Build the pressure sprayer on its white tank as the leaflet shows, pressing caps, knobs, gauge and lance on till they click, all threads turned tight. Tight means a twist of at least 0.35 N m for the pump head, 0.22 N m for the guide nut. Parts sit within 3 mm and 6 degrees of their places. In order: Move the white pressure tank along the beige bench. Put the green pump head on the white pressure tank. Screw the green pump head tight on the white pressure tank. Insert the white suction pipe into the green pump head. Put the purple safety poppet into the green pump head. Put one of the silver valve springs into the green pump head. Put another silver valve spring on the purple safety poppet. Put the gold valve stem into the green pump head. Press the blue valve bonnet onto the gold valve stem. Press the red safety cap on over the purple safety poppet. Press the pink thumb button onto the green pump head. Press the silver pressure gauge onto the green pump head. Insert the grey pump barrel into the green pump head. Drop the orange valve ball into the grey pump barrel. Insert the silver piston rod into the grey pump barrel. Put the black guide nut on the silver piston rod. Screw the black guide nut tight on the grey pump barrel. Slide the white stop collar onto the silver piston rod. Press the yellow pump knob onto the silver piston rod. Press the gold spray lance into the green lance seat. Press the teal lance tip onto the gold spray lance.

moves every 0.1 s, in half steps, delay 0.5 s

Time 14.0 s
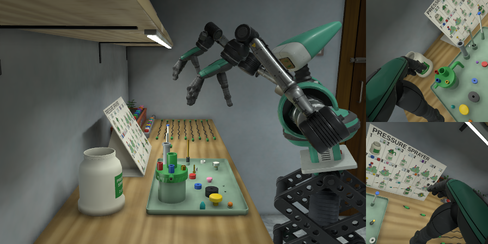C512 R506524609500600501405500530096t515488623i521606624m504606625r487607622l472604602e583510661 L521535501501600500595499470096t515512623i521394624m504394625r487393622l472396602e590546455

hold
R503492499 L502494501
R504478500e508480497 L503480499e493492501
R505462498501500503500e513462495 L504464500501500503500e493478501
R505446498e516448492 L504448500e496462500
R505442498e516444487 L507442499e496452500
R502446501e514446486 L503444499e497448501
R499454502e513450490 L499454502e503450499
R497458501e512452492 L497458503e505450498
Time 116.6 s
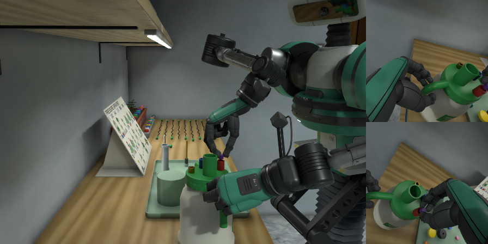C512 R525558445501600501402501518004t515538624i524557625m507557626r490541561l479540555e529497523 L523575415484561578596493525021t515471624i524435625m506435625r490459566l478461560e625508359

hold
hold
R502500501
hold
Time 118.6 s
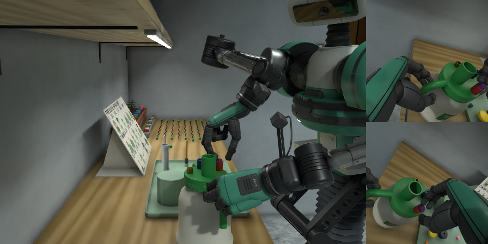C512 R525560445501600501402501518019t515531624i523565625m507565625r490540563l478540557e529498522 L523575415484561578596493525021t515471624i524435625m506435625r490459566l478461560e625508359

R492470503499494502500
R480456507499488502500
R455456520500478500500e496474552
R428470538500470500500
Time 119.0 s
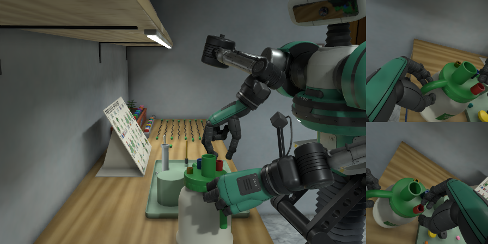C512 R525559445501600501402501518018t515531624i523564626m507563625r490540566l478539559e529497523 L523575415484561578596493525021t515471624i524435625m506435625r490459566l478461560e625508359

R413486553500462500500
R412498561498460499500
R414506567498462499500
R420510569500462500500e508516603
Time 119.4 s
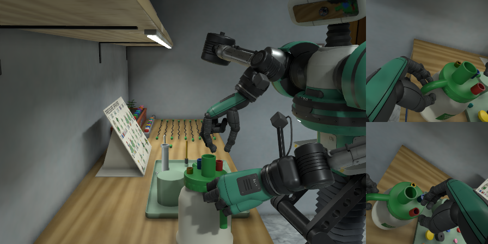C512 R523552446500600500401500513018t515531624i523563626m507563625r490540566l479539560e529493528 L523575415484561578596493525021t515471624i524435625m506435625r490459566l478461560e625508359

R425514573500462500500
R430516577499462502500
R433522580499462502500
R435522584500460500500
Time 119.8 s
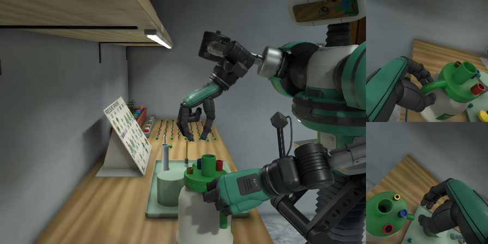C512 R506550456500600500401500487018t515531624i523563626m507563625r490540566l479539560e527495549 L522575415484561578596493525021t515471624i524435625m506435625r490459566l478461560e625508359

R439524585500460500500e531524573
R443526587498460499500e532522565
R448528589497462501500
R452530591499462502500
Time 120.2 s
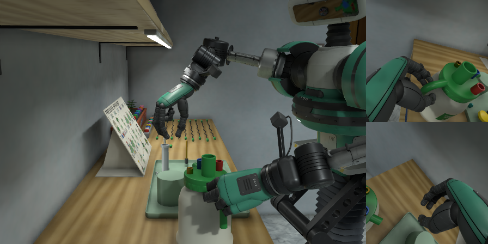C512 R492552469500600501407500464018t515531624i523563626m507563625r490540566l479539560e530498563 L523575415484561578596493525021t515471624i524435625m506435625r490459566l478461560e625508359

R456532592500460500500
R458534593500460500500
R464536593500460500500
R468538593499460502500
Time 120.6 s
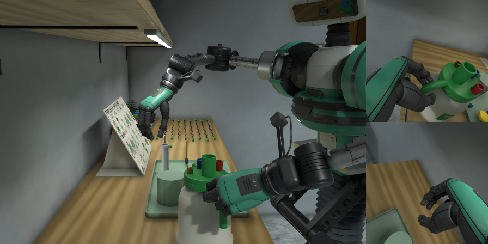C512 R478558488500600500422500437018t515531624i523563626m507563625r490540566l479539560e537505581 L523575415484561578596493525021t515471624i524435625m506435625r490459566l478461560e625508359

R474540595499460502500
R480542596500460500500e505522504
R485544595502460501500e501522498
R489548595502460501500e496522494
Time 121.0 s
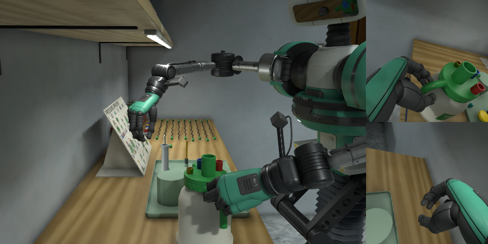C512 R469564507500600500441500419018t515531624i523563626m507563625r490540566l479539560e542512588 L523575415484561578596493525021t515471624i524435625m506435625r490459566l478461560e625508359

R496552594500460500500e496524490
R504554590500460500500e493524486
R513558585499460502500e493524486
R523566581500460500500
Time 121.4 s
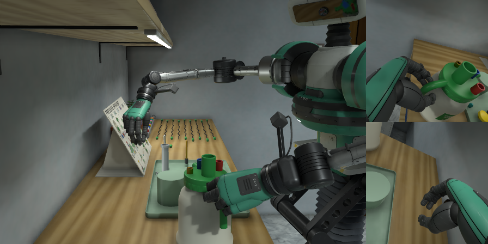C512 R464573526500600500465500406018t515531624i523563626m507563625r490540566l479539560e543517589 L523575415484561578596493525021t515471624i524435625m506435625r490459566l478461560e625508359

R534570570502462501500
R542572556502462501500
R538568539502468501500
R525556519500478500500
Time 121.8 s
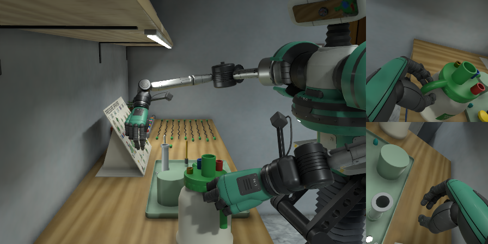C512 R463582543500600500488500401018t515531624i523563626m507563625r490540566l479539560e542521588 L522574415484561578596493525021t515471624i524435625m506435625r490459566l478461560e625508359

R511534505500488500500
R504514500
hold
hold
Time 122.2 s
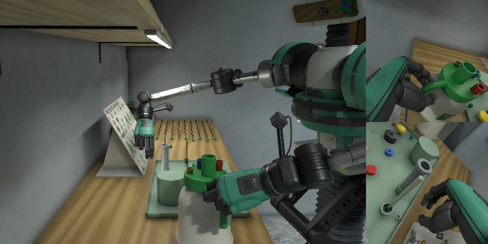C512 R470598558500600500518500402018t515531624i523563626m507563625r490540566l479539560e542528585 L523575415484561578596493525021t515471624i524435625m506435625r490459566l478461560e625508359

R504508502
R506516502
R509524504501500498500
R509524504
